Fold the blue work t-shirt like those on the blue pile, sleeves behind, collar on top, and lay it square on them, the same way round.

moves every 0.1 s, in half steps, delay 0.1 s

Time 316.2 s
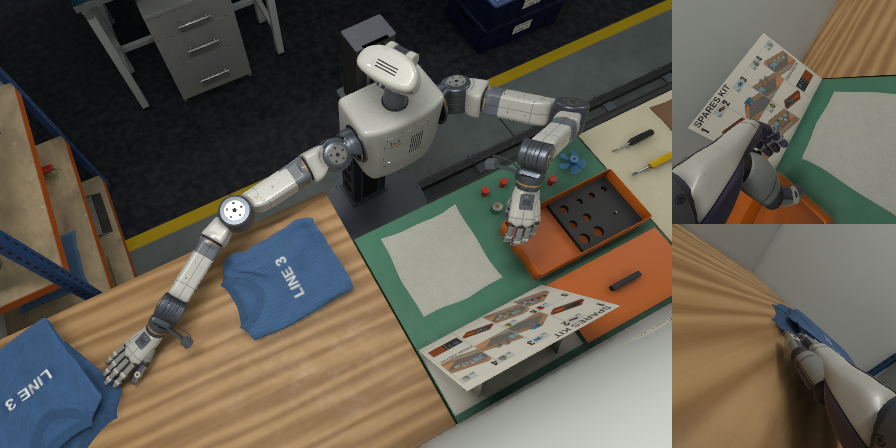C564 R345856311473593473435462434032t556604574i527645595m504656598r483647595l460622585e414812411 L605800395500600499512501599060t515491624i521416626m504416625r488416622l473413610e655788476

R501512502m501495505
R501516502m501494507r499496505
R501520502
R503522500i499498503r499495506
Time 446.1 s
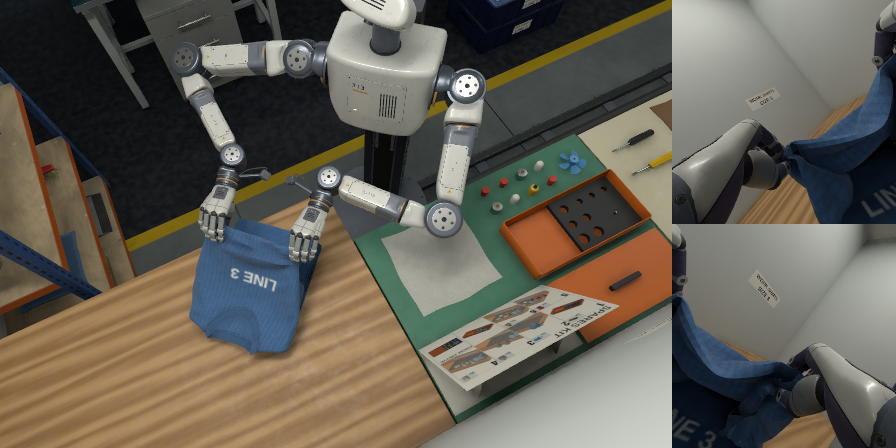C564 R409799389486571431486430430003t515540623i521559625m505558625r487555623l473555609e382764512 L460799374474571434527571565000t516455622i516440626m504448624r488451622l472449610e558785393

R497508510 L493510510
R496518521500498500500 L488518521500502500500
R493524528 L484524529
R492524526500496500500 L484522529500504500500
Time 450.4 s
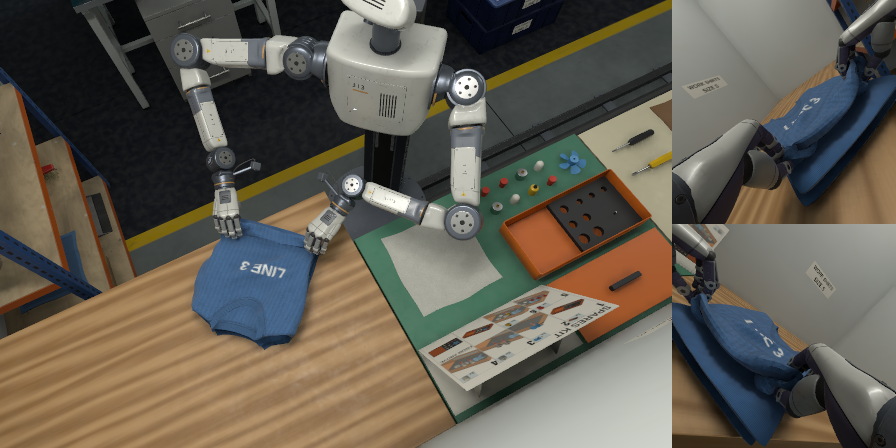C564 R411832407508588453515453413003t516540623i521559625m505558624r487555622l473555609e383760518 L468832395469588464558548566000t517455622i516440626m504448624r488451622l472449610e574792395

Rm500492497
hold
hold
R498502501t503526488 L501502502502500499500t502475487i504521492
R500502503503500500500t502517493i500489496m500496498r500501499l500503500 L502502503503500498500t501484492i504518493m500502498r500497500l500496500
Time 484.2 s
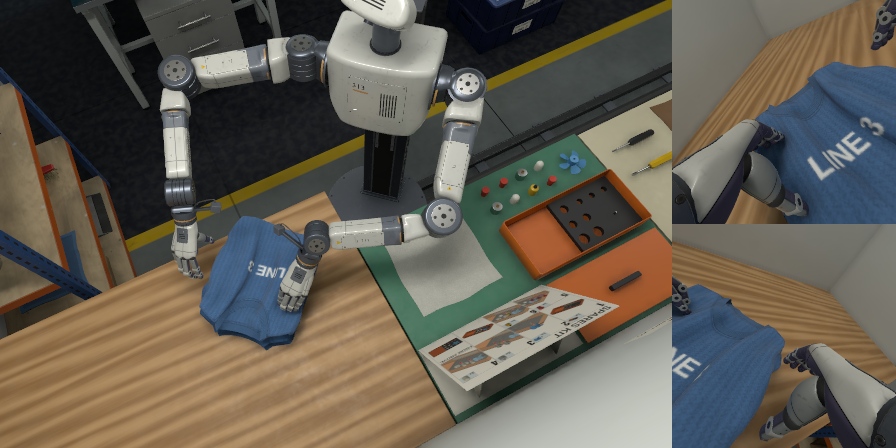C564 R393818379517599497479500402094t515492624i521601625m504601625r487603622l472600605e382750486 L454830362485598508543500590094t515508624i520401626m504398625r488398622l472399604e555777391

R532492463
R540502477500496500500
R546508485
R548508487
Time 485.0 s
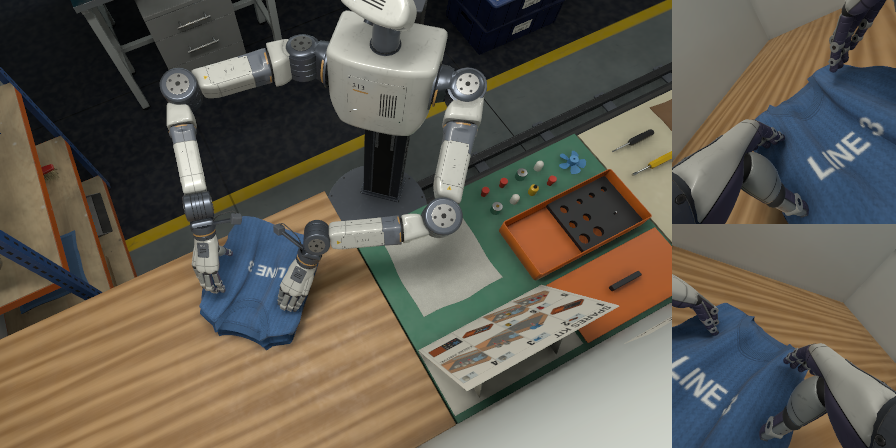C564 R409819370517599498486500401094t515492624i521601625m504601625r487603622l472600605e385750474 L454829362485598508543500590094t515508624i520401626m504398625r488398622l472399604e555777391

R502530499e504504489
R500530500
R498526501
R498518501
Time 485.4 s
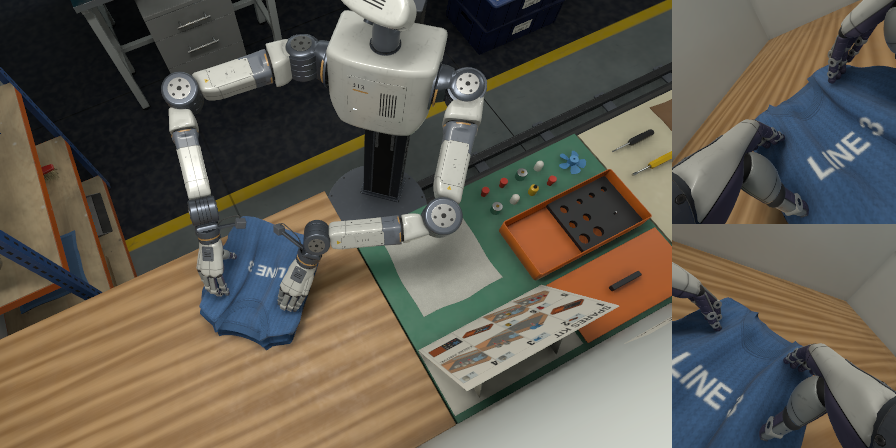C564 R410825370517598498486500401094t515492624i521601625m504601625r487603622l472600605e386751472 L454830362485598508543500590094t515508624i520401626m504398625r488398622l472399604e555777391

R497516500
R497514500
R497514500
R496514501
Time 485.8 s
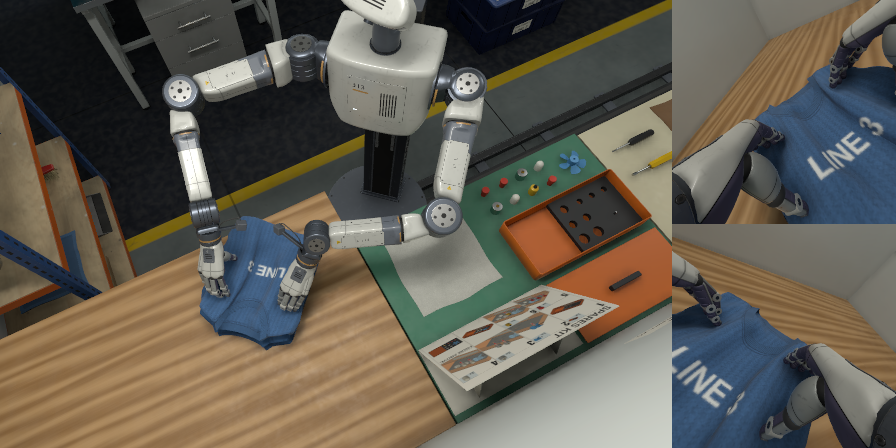C564 R409828370517599498486500401094t515492624i521601625m504601625r487603622l472600605e386752471 L454829362485598508543500590094t515508624i520401626m504398625r488398622l472399604e555777391

R494512502
R492506503
R490504503r501500500
R490504503 Lm500500499
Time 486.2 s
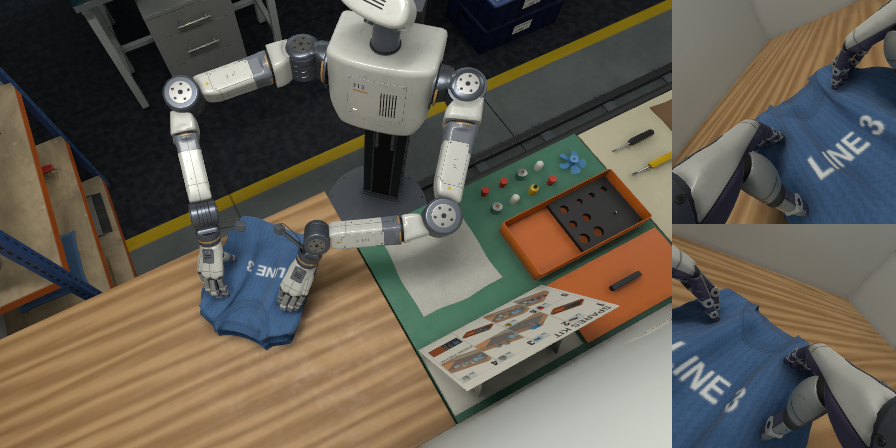C564 R408829371517599498486500401094t515492624i521601625m504601625r487603622l472600605e386753471 L454829362484598508543500590094t515508624i520401626m504398625r488398622l472399604e555777391

R490504503
R490500503r500499499 L500498500
R494486502t499500500 L500484500m500500501
R496468501 L500470500e500480493
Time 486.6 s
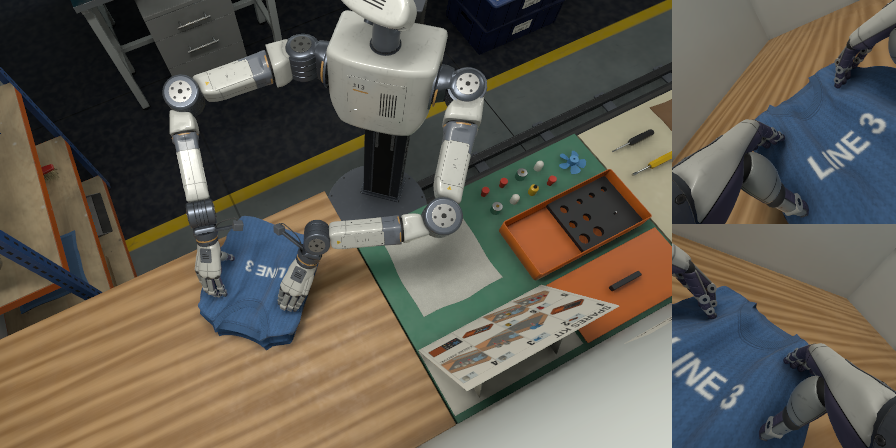C564 R406830371517599498486500401094t516492624i521601625m504601625r488602621l472600605e386753472 L454829362485598508544500590094t515508624i520400626m504398625r488398622l472399604e555777391

R500456500r499500500 L500460500e501474492
R498454504 L504460502
R486460521 L523460508
R469464538 L546466515
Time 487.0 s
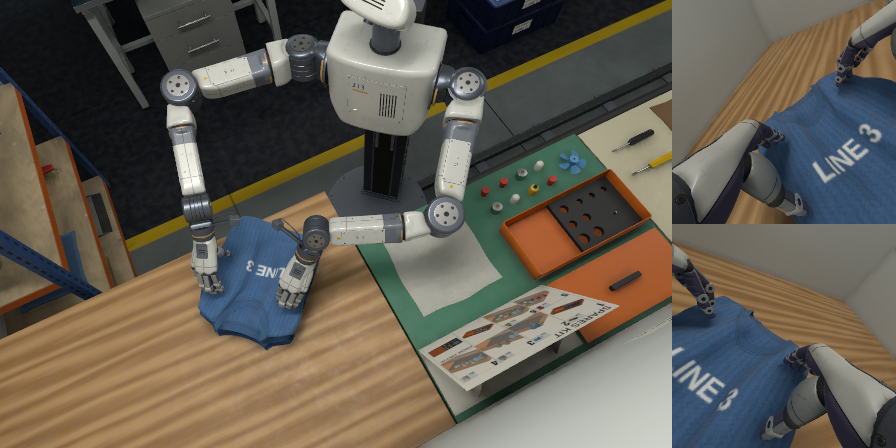C564 R406821372517599497486500401094t515492624i521601625m504601625r487602621l472600605e385751474 L454821362484598508544500590094t515508624i520400626m504398626r488398622l472399604e556773389

R458468551 L562468519
R457466552 L562468523
R458470551 L561470522
R458470551 L560470520e560482493
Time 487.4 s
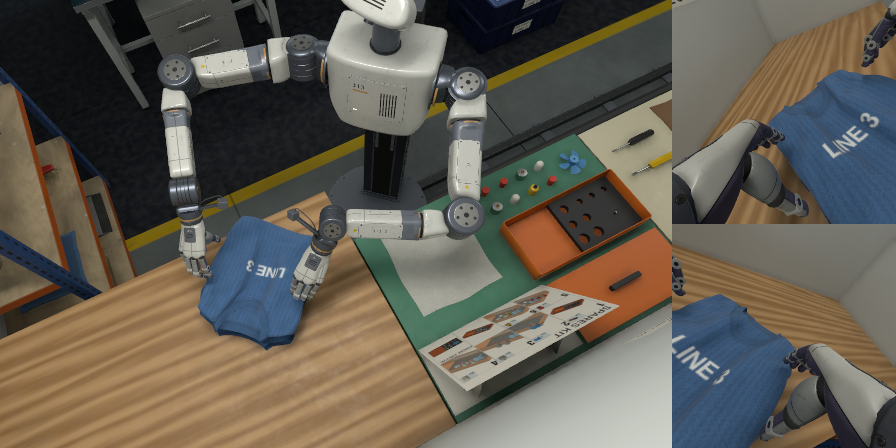C564 R398815381517599497486500401094t515492624i521601625m504601625r487602621l472600605e382749485 L466815366484598507543500590094t515508624i520400626m504398626r488398622l472399604e567771387

R458470551e493490558 L562470519e559482496
R460470550 L557470520e556482498
R474480532 L537482512
L515492504
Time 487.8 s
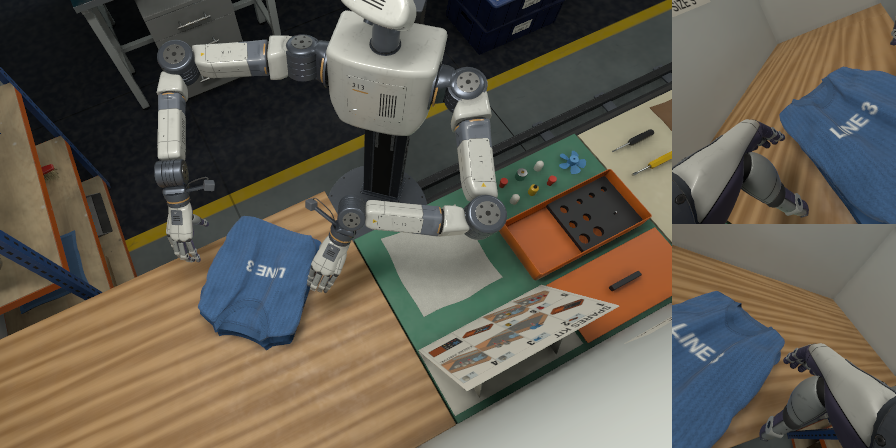C564 R389808392517599497486500401094t515492624i521601625m504601625r487602621l472600605e381748498 L478809370484598507543500590094t515508624i520400626m504398626r488398622l472399604e580768386

hold
hold
hold
Rt505503501i500503500m500501500 L501500502
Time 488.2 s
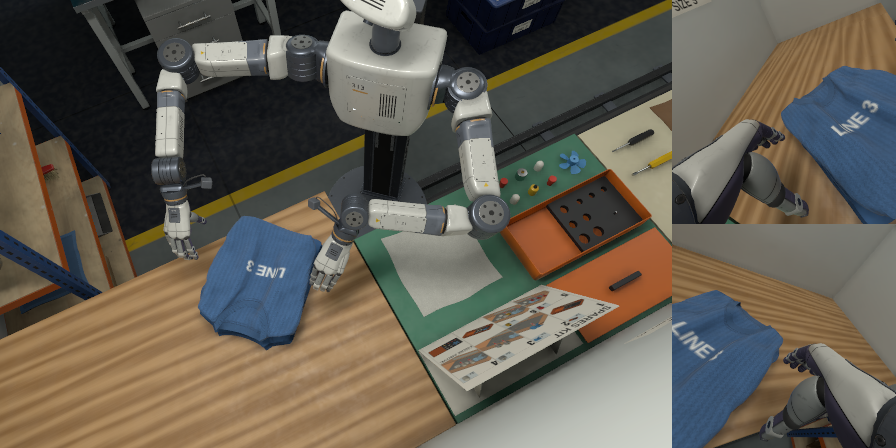C564 R389809392517598498486500401094t515492624i521601625m504601625r487602621l472600605e381748498 L478809370485598508544500590094t515508624i520400626m504398626r488398622l472399604e581768386

Rt533523501i502515494m500509499r500504500
Rt556552488i503524488m500524496r499514496l498504498
Rt551576468i505530480m500539486r497530487l494512492
Rt514582454i504525480m500534483r496530484l490518486
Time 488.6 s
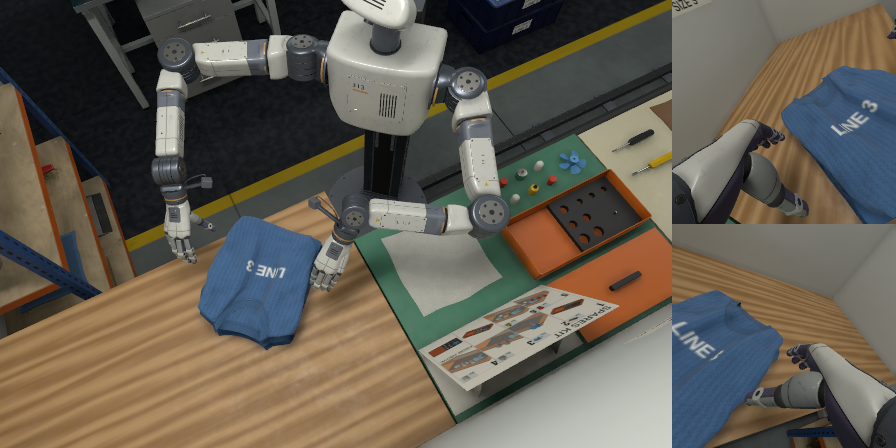C564 R389809392517599498486500401078t564528619i523621616m504620623r487613619l471603603e381748498 L478809370485598508544500590094t515508624i520400626m504398626r488398622l472399604e581768386

Rt486560463m500523484r497520487l491516486
Rt480531481i501507493m500512490r498510492l494511488
Rt490511493i501504496m500506494r499508492l497505494
Rt492505498
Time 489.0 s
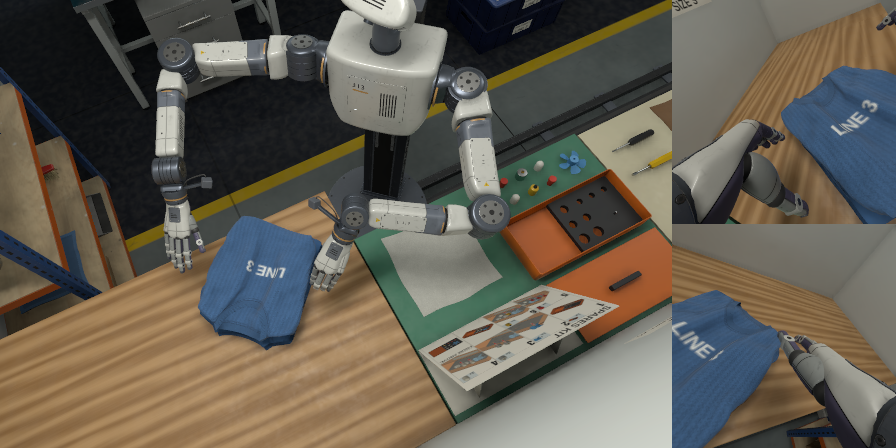C564 R389809392517599498486500401032t561600576i527642599m504652604r483640602l461619590e381748498 L479809370485598508544500590094t515508624i520400626m504398626r488398622l472399604e581768386

R503502518501498502500t495503499l500501499 L510490500497498500500t500504499i501494498m500495500r500495500l500497498
R509504548506494505500 L529470498492496496500
R513506575510490507500i500500499 L544454499486496495500
R515506584512488509500t501500499 L550448503486496495500
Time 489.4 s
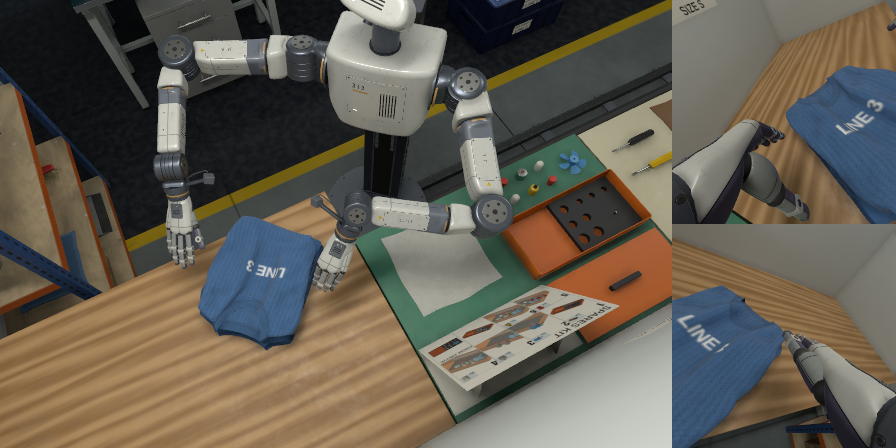C564 R390809398515599501489502401030t556604575i527644597m504653602r482645597l461620589e381748502 L482805370486599504542502591096t515512623i521398625m504394626r488393622l473399604e582766386

R515508584512488509500i499500500 L551450502486496495500
R515508581510490507500t499500500 L550452497488496494500i500497499
R515508581510490507500t499500500i500500501 L549452496488496494500e532464503
R514508582512490509500 L549450499488494494500e532462503
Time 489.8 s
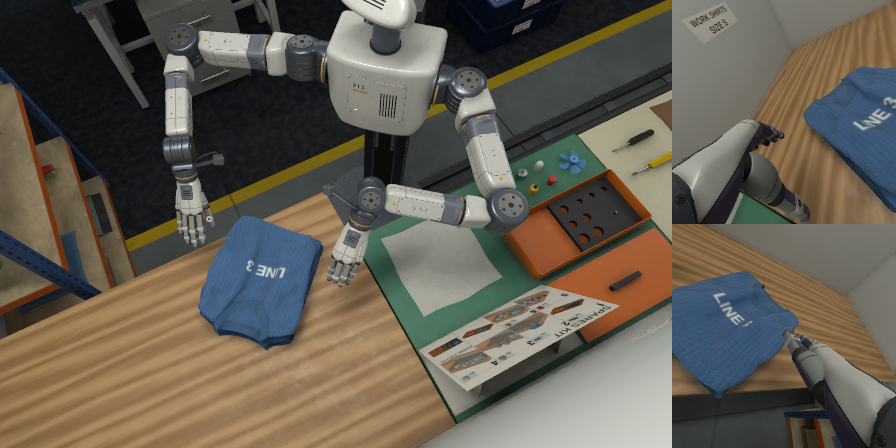C564 R393811415509599509496509400030t556604574i526644597m504653602r482645597l461620589e382750514 L492795369489599495540509591096t515512623i521396625m504393626r488393622l473399604e590761387

R514508582513490508500 L550450500486494495500
R515508584513490508500i500501498 L550452500486496495500
R515508581513488508500 L556454498489496496500
R515510581512488509500 L564456499493496498500
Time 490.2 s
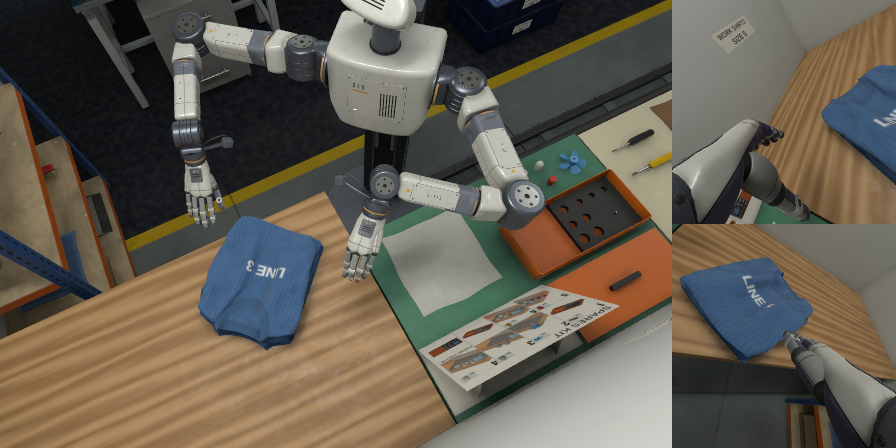C564 R396812432502599517502517401029t555604574i527643597m504653602r482645597l461620589e384752527 L502785369492599485537517591096t515512623i521395624m504393626r488393622l473399604e597755388

R523514570509490506500i500501498e523516555 L573460501494496499500
R535522551505492504500i500501498 L577462503496496501500
R545528534503492500500 L577462503496496501500
R549534529502492499500 L577462500496496501500e574484539
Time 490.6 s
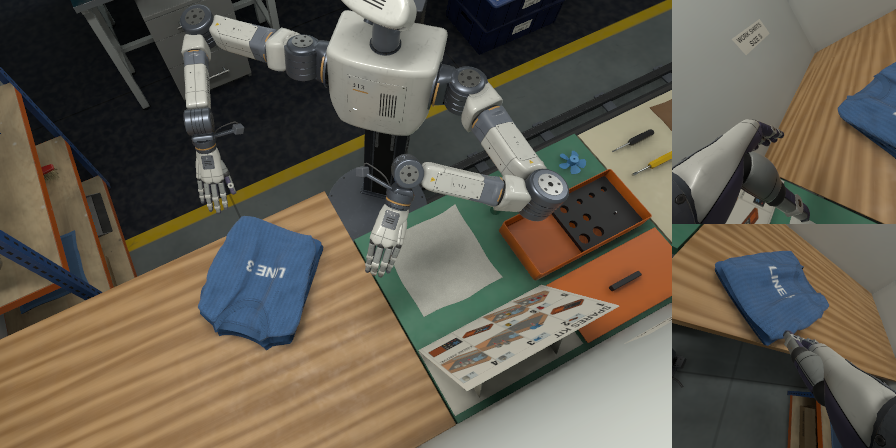C564 R401816444497598522508522403028t555604574i526641600m504653602r482645597l461620589e389755538 L517777369493598481534520592096t515512623i521395624m504393626r488393622l473399604e609751392

R549534529500492500500 L576462501496496501500e572482543
R549534529500494500500 L574462502496496501500e569486546
R549534529500494500500 L575462504496496501500e568486551
R550532527499492498500 L576462501496496501500
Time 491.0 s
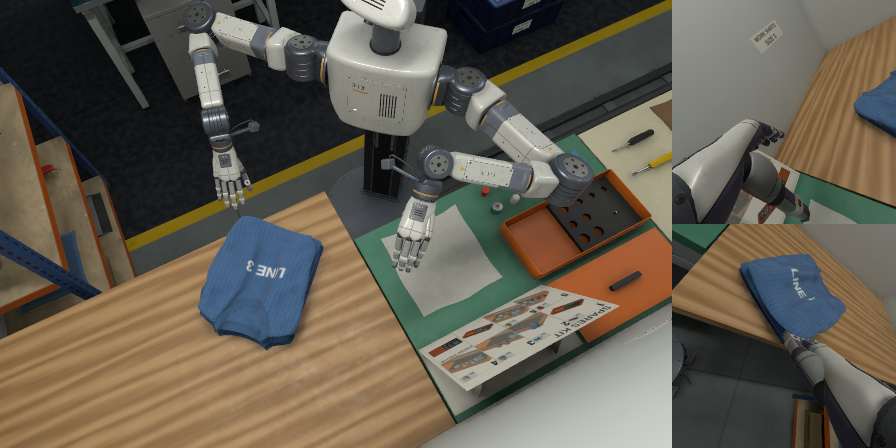C564 R412823451495597522513522403028t555604574i526641600m504653602r482645597l461620589e391755542 L534769369493597477531524592096t515512623i521395624m504393626r488393622l473399604e627747403

R552534519 L576462501496496501500
R555534507500496500500 L576460501496496501500
R558534494 L576462501496496501500
R559534489 L576464501496496501500
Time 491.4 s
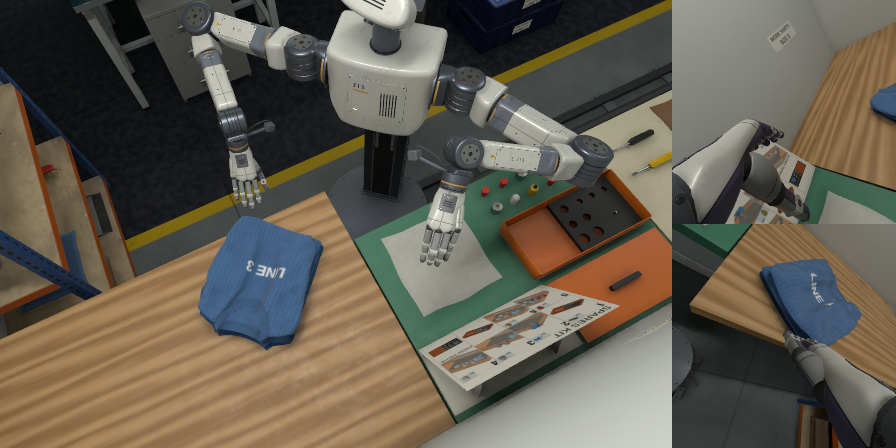C564 R421829453495598521516522404028t555604574i526641600m504653602r482645597l461620589e390754541 L547762370493596474529527592096t515512623i521395624m504393626r488393622l473399604e636746412

R559534489 L577462500494496502500
R560536490 L577460503494496502500
R548532491 L577460503497496502500
R531528494500502500500 L576462501497496502500
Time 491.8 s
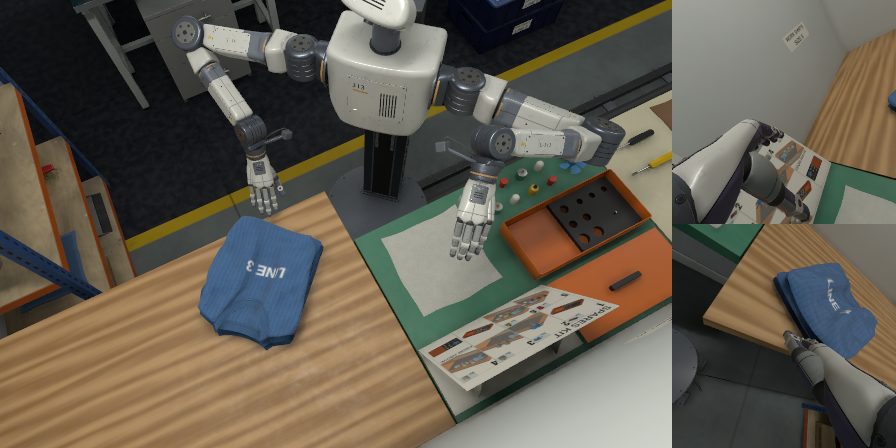C564 R434837451495598521517522404028t555604574i526641600m504653602r482645597l461620589e384754524 L564753370492595470526531592096t515512623i521395624m504393626r488393622l473399604e649747430

R512526496 L576462501496496501500
R506526498500504500500 L577462503496494501500
R504520499 L560470503496496501500
R503510498 L533484500
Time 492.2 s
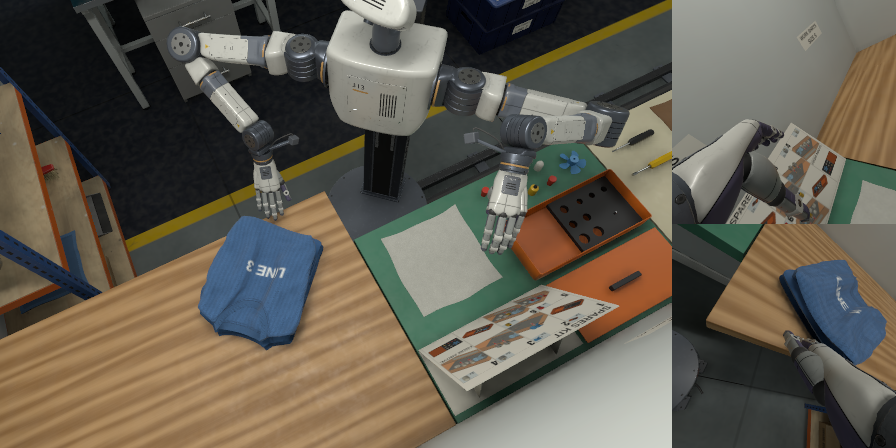C564 R436842450495597522514522404028t555604574i526641600m504653602r482645597l461620589e382754518 L579746370492594467522534591096t515512623i521395624m504393626r488393622l473399604e654748442

hold
hold
hold
R498500491
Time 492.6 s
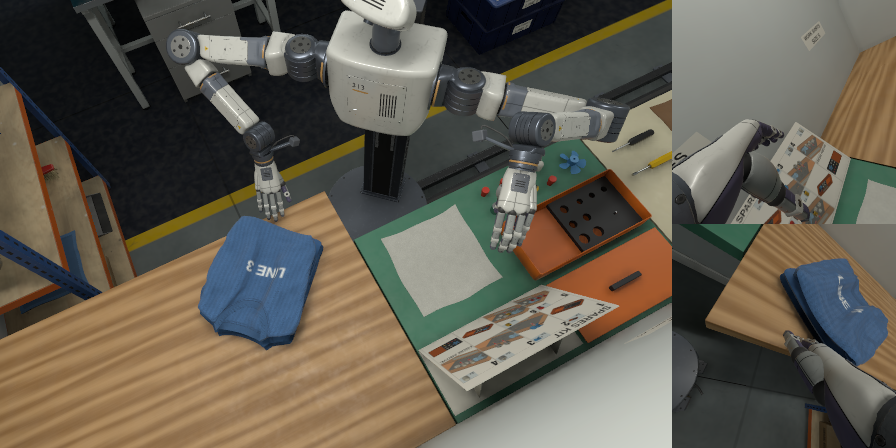C564 R436842450495598522514522404028t555604574i526641600m504653602r482645597l461620589e382754517 L580745370492594467523534591096t515512623i521395624m504393626r488393622l473399604e654748443

R495500484
R495500476500502500500
R495500476
R495502476e498506484
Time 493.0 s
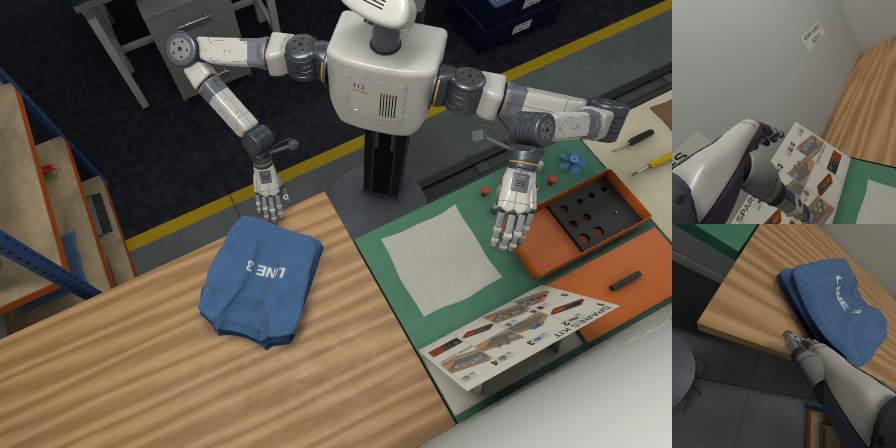C564 R435842446495598522514522403028t555604574i526641600m504653602r482645597l461620589e382754515 L580745370492594467523534591096t515512623i521395624m504393626r488393622l473399604e654748443

R492500479500502500500
R485500484
R476500485500500500500
R472500486500498500500m500500501
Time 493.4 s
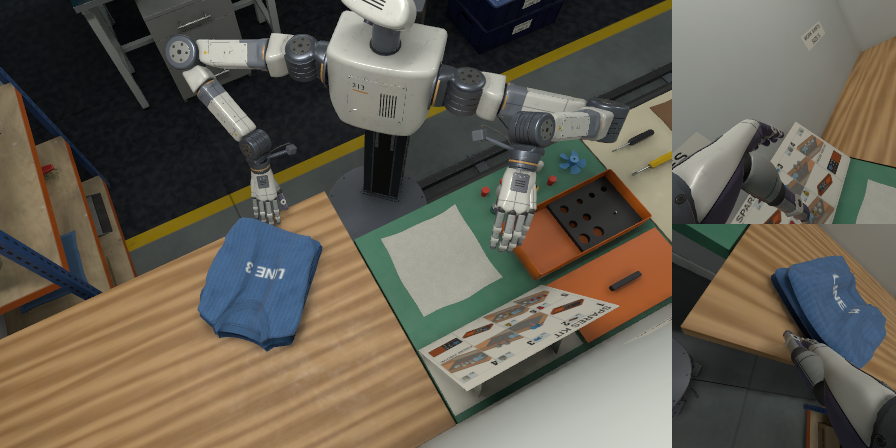C564 R432842442496597522513522403028t555604574i526641600m505653602r483644598l461620589e381755512 L580745370492594467523534591096t515512623i521395624m504393626r488393622l473399604e654748443

R469500488500498500500
R469500488500498500500m499501499r500501499
R472500489m499500500
R472500489500498500500m498500499
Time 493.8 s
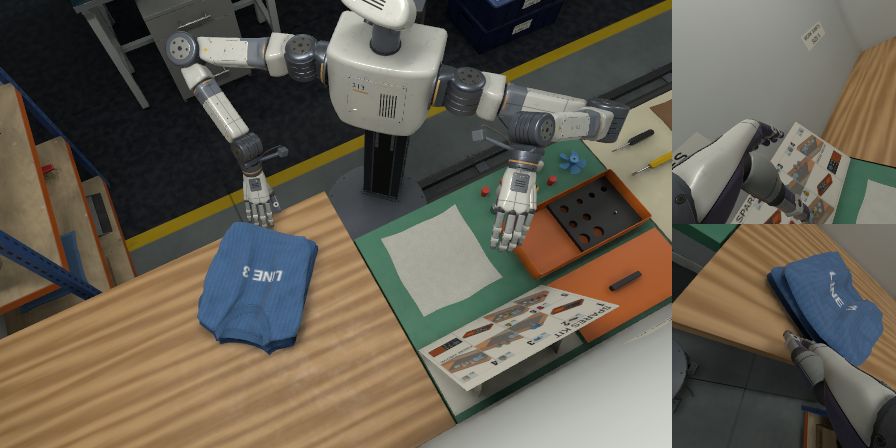C564 R427842440496598522515522404028t555604574i526641600m505653603r483645598l461620589e382755514 L580745370492594467523534591096t515512623i521395624m504393626r488393622l473399604e654748443

R472500486m498501498
R471500484500498500500
R471500484r499501499
R472502486500498500500m498501499
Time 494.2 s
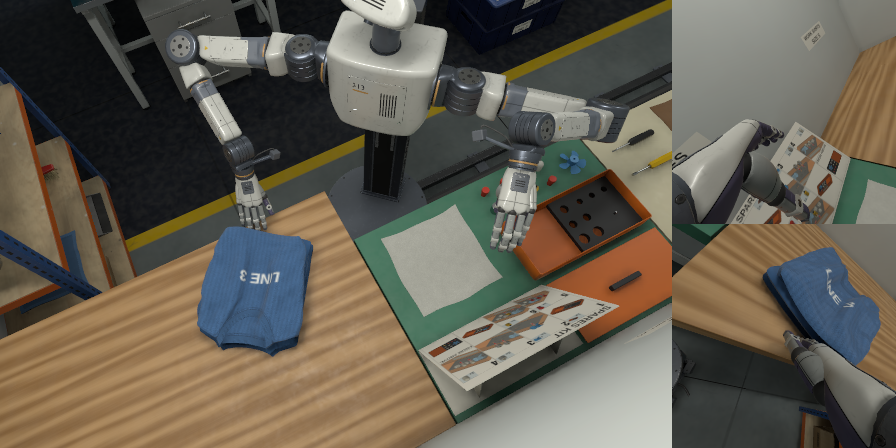C564 R422842438495598521517522404028t555604574i526641600m505652603r483645597l461620589e382754515 L580745370492594467523534591096t515512623i521395624m504393626r488393622l473399604e654748443

R472502486
R474500485r500499500
R472500483500498500500m497501499
R474500482
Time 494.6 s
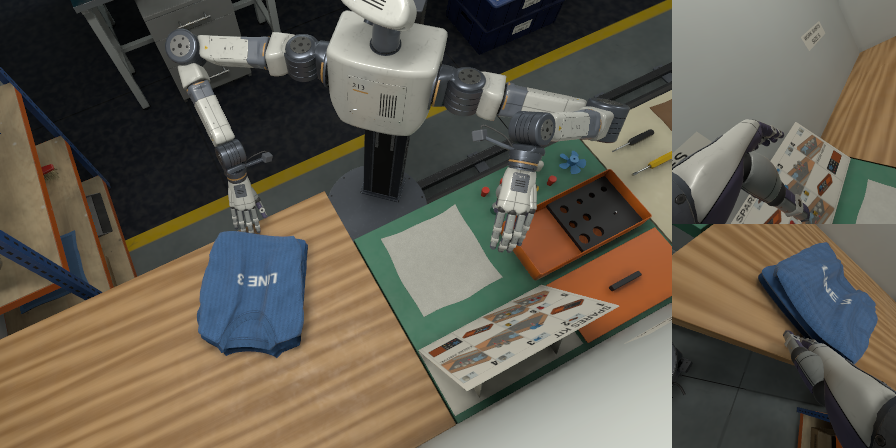C564 R416842435495598521518522404028t555604574i526641600m505652603r482645597l461620589e382754515 L580745370492594467523534591096t515512623i521395624m504393626r488393622l473399604e654748443

R474500482m497502498
R474500482501498502500r500500501
R477500482
R484500489m499502498
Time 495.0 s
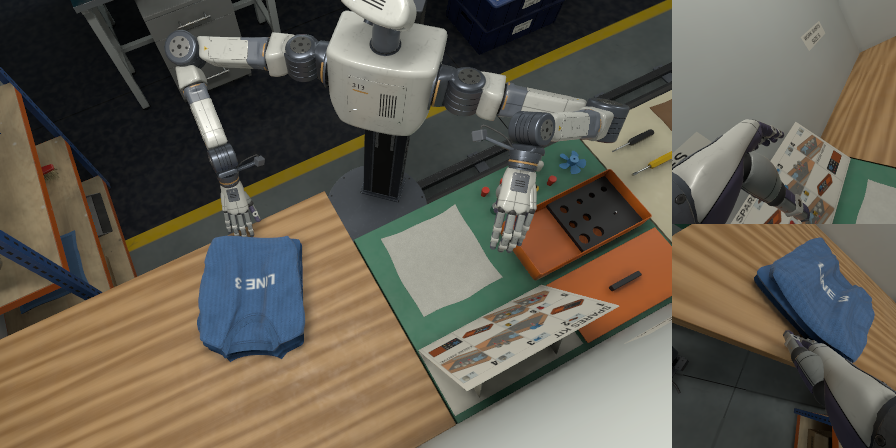C564 R411842432494598521520522404028t555604574i526641600m503653602r482645597l461620589e381754514 L580745370492594467523534591096t515512623i521395624m504393626r488393622l473399604e654748443

hold
R499502498m500502497r500500499
Rm500503497
hold
R498500497m500501498r500501500
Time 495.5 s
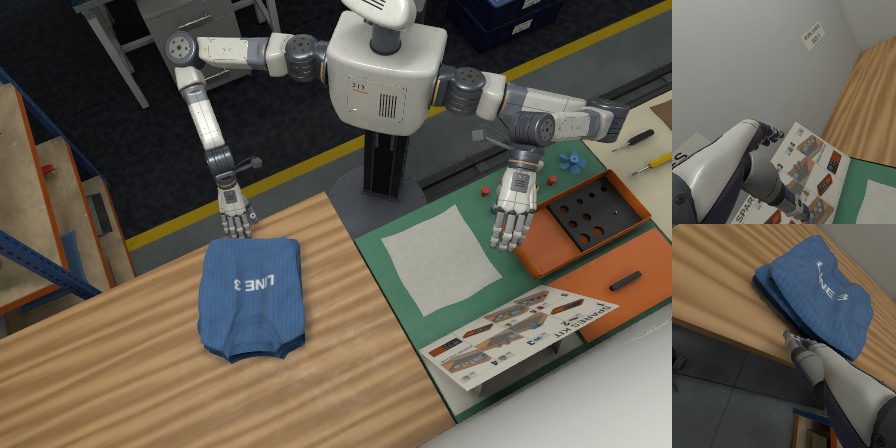C564 R410842431494598521519522404029t555604574i526641600m503654601r482644597l461620589e381754513 L580745370492594467523534591096t515512623i521395624m504393626r488393622l473399604e654748443

R490500493500498500500
R480502487m500500499
R474502482500496500500m500501500
R476502481
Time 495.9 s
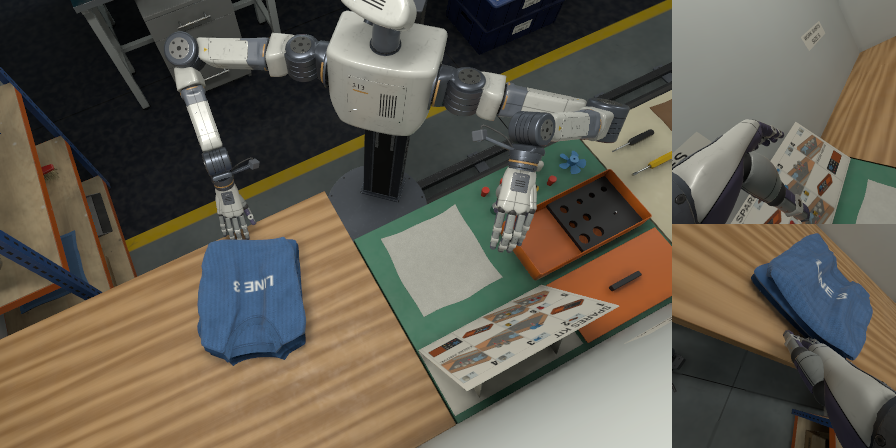C564 R407843429494598521520522405029t555604574i526641600m504654601r482645597l461620589e381754512 L580745370492594467523534591096t515512623i521395624m504393626r488393622l473399604e654748443

R476502481500496500500
R476504481m499499501
R476502481500496500500m499498502
R474502479
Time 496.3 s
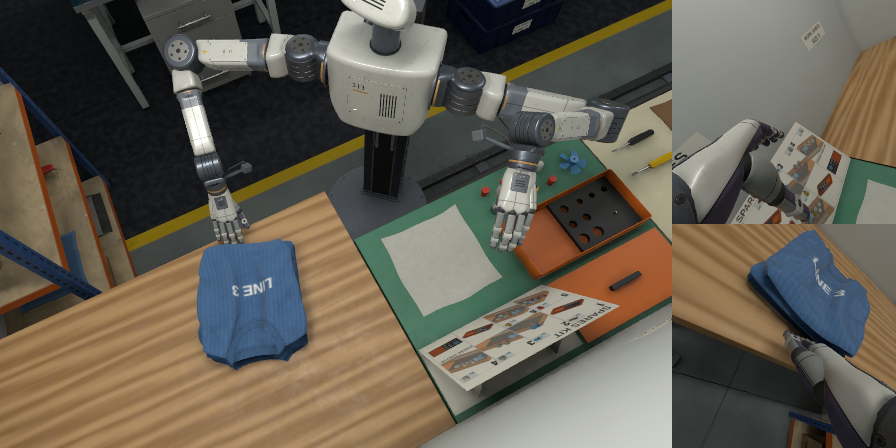C564 R402843425494598520523521405028t555604574i526641600m505653603r482645597l461620589e381754510 L580745370492594467523534591096t515512623i521395624m504393626r488393622l473399604e654748443

R476500478500496500500m499501498
R478500477500496500500
R478500477500496500500m499504495
R478500477501496502500
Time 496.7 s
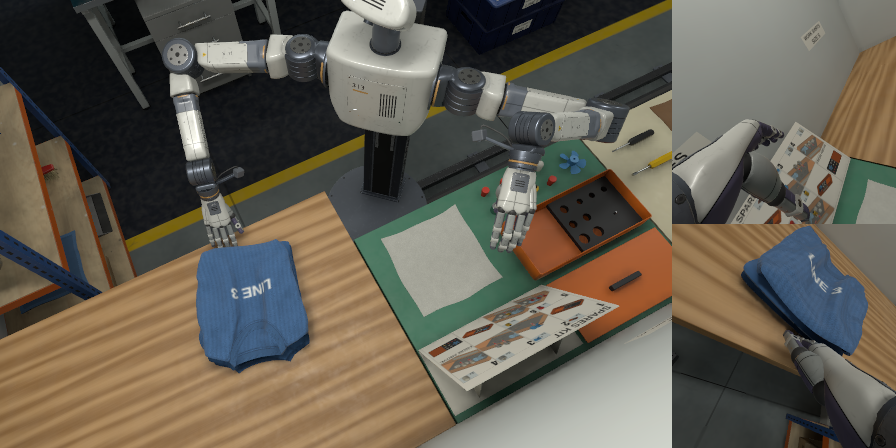C564 R398843421493598520526522406027t555604574i526641600m504651604r482645597l461620589e381754506 L580745370492594467523534591096t515512623i521395624m504393626r488393622l473399604e654748443

R479500476e498494471
R479500476500496500500m500503496
R481498474m500503496
R479500476500496500500
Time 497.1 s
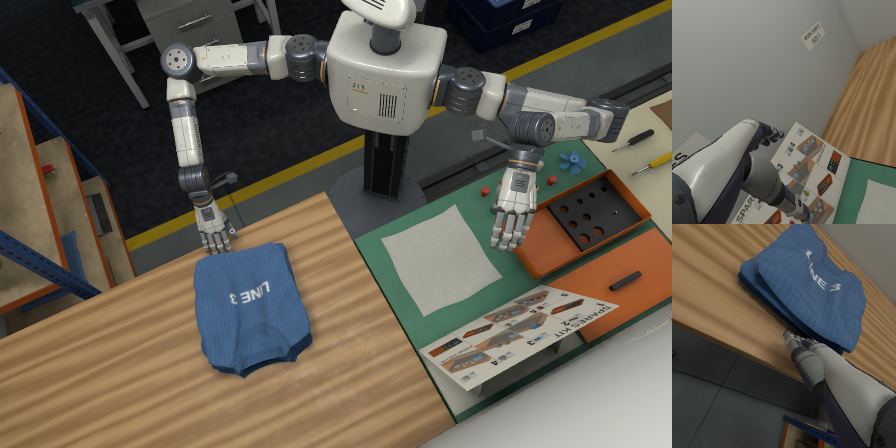C564 R393843416492597521528522407028t555604574i526642600m504653602r482645597l461620589e381753500 L580745370492594467523534591096t515512623i521395624m504393626r488393622l473399604e654748443

R481500474500496500500m500502498
R481500474
R484500475498496501500
R481500474498496501500
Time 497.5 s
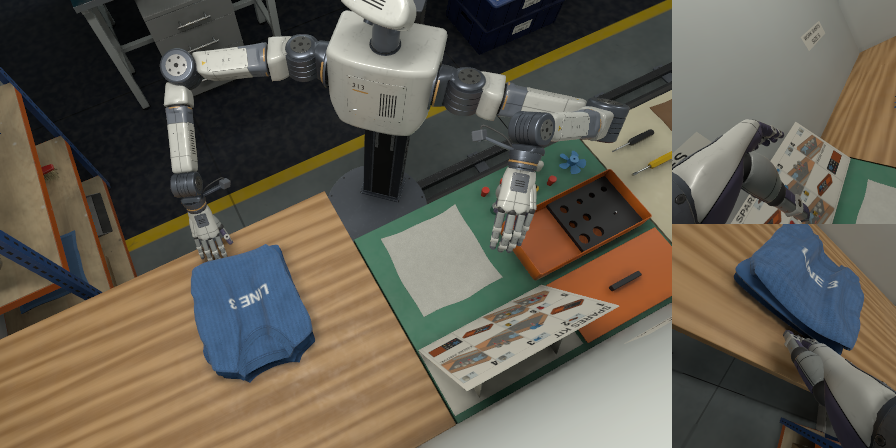C564 R389843411492597521530522407028t555604574i526642600m504653602r482645597l461620589e381754496 L580745370492594467523534591096t515512623i521395624m504393626r488393622l473399604e654748443

R482500473500496500500m500502497
R482500473500496500500
R482500473500496500500m500502498
R482500473m500503497
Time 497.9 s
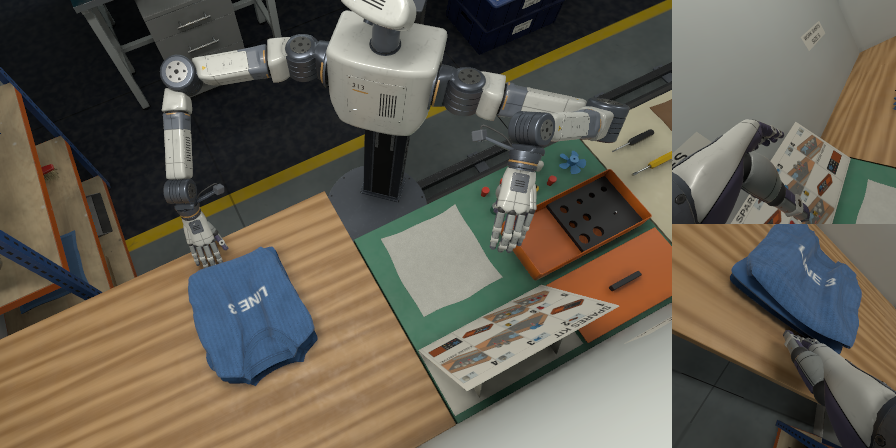C564 R386843406491597521533522408029t555604574i526642599m504653601r482645597l461620589e381755492 L580745370492594467523534591096t515512623i521395624m504393626r488393622l473399604e654748443

R484498472500496500500
R487498472m500502498
R487500472500496500500
R487500472497496500500
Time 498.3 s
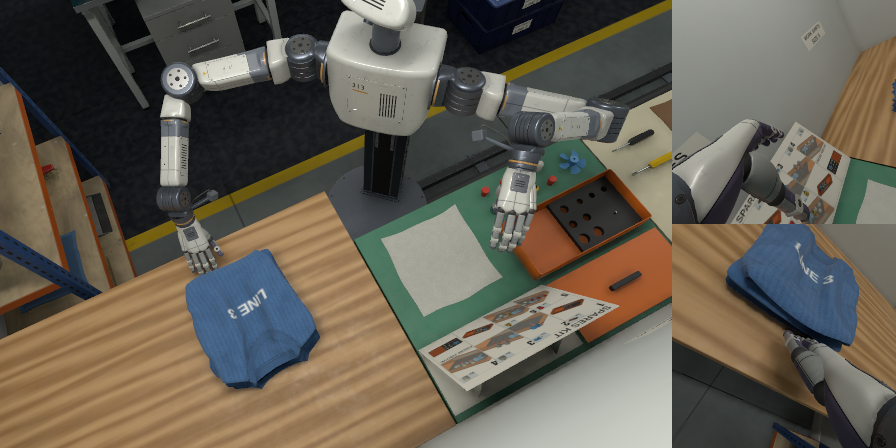C564 R383843401491597521535523409029t555604574i526642599m504654602r482645597l461620589e382756486 L580745370492594467523534591096t515512623i521395624m504393626r488393622l473399604e654748443

R487500472498496501500
R486500475500496500500
R492498483m499502498e505498476
hold
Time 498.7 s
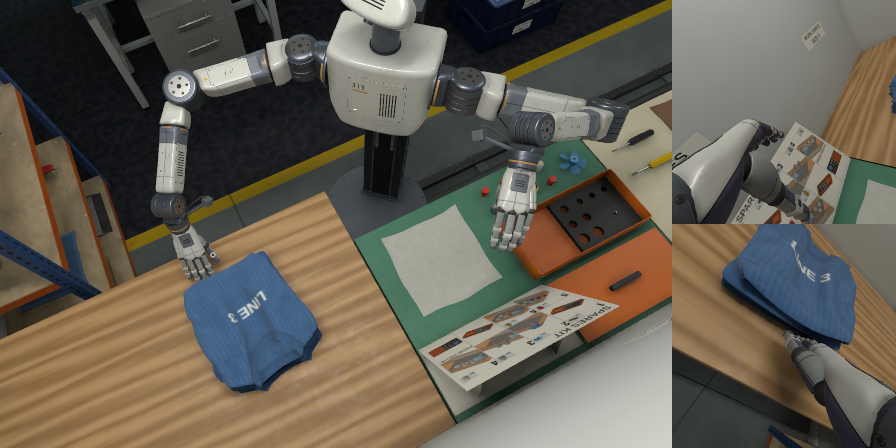C564 R380843396491597520538522410029t555604574i526642599m505654602r482645597l461620589e383757481 L580745370492594467523534591096t515512623i521395624m504393626r488393622l473399604e654748443

Rm500502497
Rm500502498
R500500500
Rm501501498
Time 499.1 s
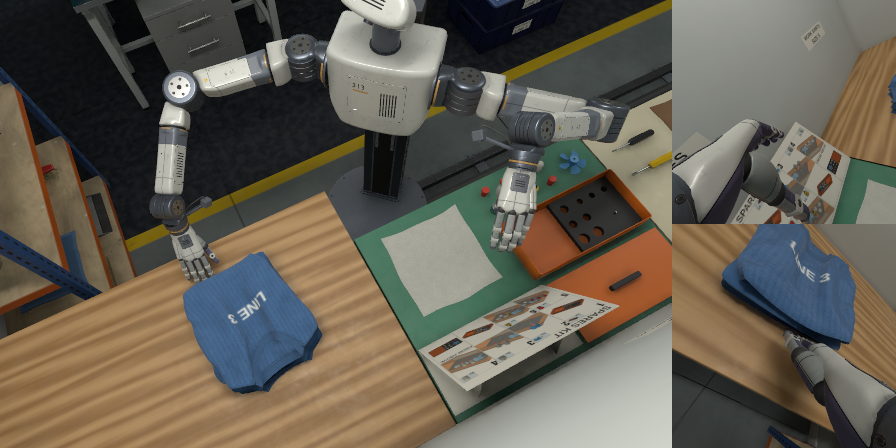C564 R380843396490597520538522410029t555604574i526642599m504654602r482645597l461620589e384757480 L580745370492594467523534591096t515512623i521395624m504393626r488393622l473399604e654748443

Rm501502498
Rm500502497
R499498508m500501498 L500498500
R493490520500502500500 L500492500
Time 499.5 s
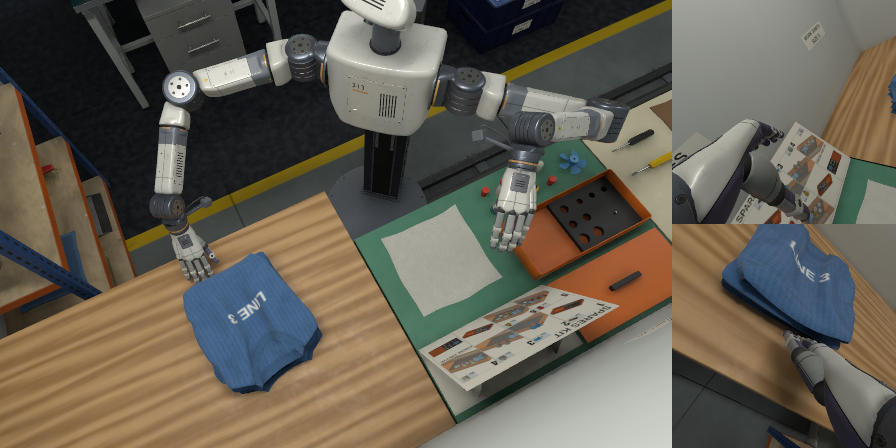C564 R380843396491598520538522410030t555604574i526642599m504655600r482645597l461620589e384757480 L580745370492594467523534591096t515512623i521395624m504393626r488393622l473399604e654748443

R488486531m500499501 L498488501
R486484535500504500500i500502497m500498502 L500488503
R494476532500508500500 L500490503
R504464529500514500500m500499501 L498490501
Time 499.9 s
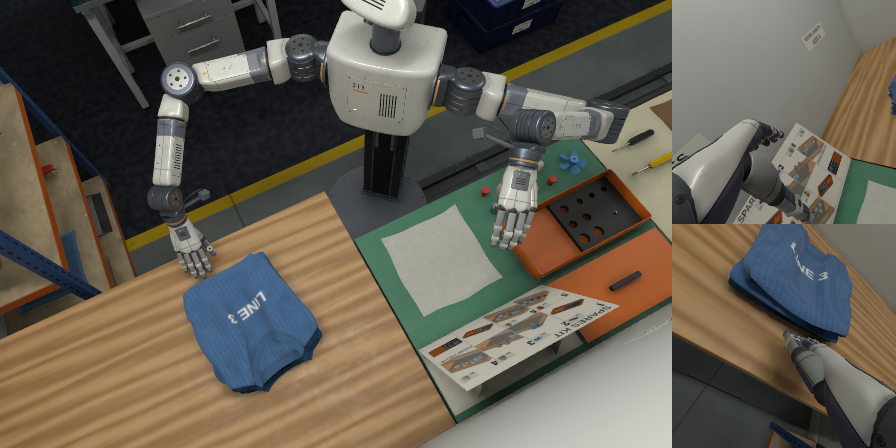C564 R378840401491598520536522409029t555604574i526642599m504654601r482645597l461620589e382755485 L580743370492594467522534591096t515512623i521395624m504393626r488393622l473399604e654748442

R513454528500520500500 L500490500
R515450526500522500500 L500488500
R515450526500522500500 L501488502
R515452526500522500500 L498488501
